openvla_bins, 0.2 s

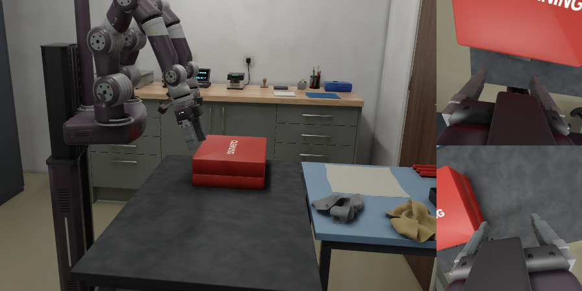R -70 -14 1370, 30 93 18, -25 26 -93, 93. L -105 -87 1731, 5 96 26, -13 27 -96, 94. Base. Camera 586, 1 -96 -28

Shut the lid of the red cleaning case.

128 128 128 128 128 128 251 128 105 142 128 128 128 255 128 128 128
